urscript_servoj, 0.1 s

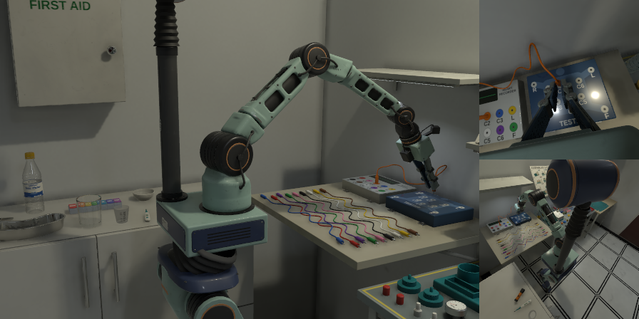R joints -11 45 -17 80 25 25 -17, 763 -3 102, 54 -1 -84, -1 -100 0, 11. Torso joints 372. Base. Camera -482 -1178 555, 41 88 -23, 91 -42 0
servoj([-0.1867, 0.7861, -0.2959, 1.4017, 0.4390, 0.4356, -0.3049])
rq_move(236)
set_torso([0.372])
set_base([0.000, 0.000, 0.0000])

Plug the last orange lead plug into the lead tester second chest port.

servoj([-0.1830, 0.7980, -0.2846, 1.4058, 0.4441, 0.4132, -0.3098])
rq_move(255)
